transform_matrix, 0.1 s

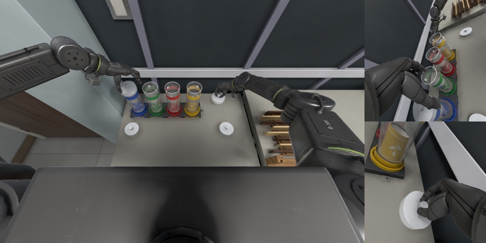R 618 -235 28, 0 0 -100, 62 78 0, 13, tips 13 26 104, 18 51 105, 3 52 105, -11 46 102, -24 48 92. L 481 218 262, 0 0 -100, -62 79 0, 75, tips 13 4 104, 18 -83 106, 4 -83 105, -11 -83 102, -23 -84 88. Base. Head 0 63. Camera 118 0 648, 45 0 -89, 0 -100 0
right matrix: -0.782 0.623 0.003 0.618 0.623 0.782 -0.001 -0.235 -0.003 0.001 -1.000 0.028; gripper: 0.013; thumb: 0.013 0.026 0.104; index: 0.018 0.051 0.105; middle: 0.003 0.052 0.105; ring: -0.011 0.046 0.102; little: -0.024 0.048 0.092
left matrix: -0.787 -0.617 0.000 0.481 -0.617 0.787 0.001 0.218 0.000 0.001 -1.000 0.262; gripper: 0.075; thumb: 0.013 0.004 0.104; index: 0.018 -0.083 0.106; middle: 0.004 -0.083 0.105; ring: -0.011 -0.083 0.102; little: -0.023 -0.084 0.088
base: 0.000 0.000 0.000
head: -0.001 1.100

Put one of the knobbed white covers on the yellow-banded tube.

right matrix: -0.783 0.622 0.000 0.614 0.622 0.783 0.002 -0.231 0.001 0.001 -1.000 0.091; gripper: 0.000; thumb: 0.014 0.042 0.099; index: 0.017 0.041 0.102; middle: 0.003 0.046 0.103; little: -0.024 0.049 0.092
left matrix: -0.787 -0.618 0.000 0.480 -0.618 0.787 0.001 0.218 -0.001 0.000 -1.000 0.262
head: -0.001 1.098
